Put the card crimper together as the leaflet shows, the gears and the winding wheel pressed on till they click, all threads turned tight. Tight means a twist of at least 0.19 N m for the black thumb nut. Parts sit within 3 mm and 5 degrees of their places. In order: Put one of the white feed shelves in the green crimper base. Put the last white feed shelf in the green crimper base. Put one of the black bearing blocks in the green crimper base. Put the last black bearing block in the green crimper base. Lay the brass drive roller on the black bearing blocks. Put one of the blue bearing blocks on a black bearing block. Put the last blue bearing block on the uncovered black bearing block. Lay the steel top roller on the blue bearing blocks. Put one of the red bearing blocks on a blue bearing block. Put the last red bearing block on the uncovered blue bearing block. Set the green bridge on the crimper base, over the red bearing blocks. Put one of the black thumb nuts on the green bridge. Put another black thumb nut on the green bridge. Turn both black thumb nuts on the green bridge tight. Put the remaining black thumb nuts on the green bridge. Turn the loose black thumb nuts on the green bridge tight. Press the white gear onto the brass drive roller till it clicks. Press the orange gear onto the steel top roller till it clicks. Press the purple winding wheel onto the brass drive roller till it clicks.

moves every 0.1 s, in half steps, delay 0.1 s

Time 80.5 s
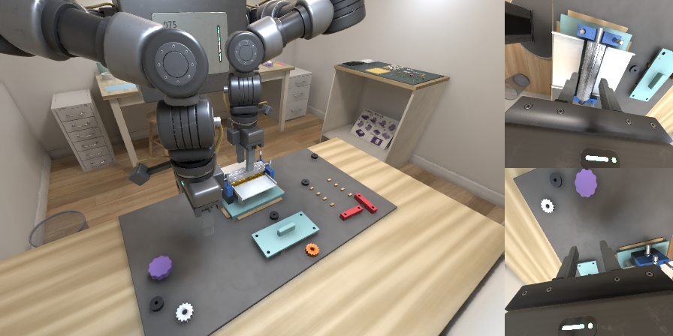C536 R480591327499600500450500587040e423501334 L499594384501600500554500416039e550501404

L549420487500472500540
L579464477500456500540
L600506470500444500540
L608530467500438500540
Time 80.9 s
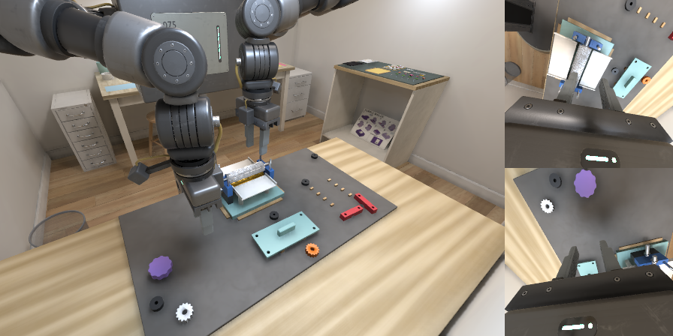C536 R480591327500600500450500587040e423501334 L512582381501600500573500432056e559491412

L611538467500438500500
L606540468500440500500
L606538468500440500500e544532524
L606538468498440499500
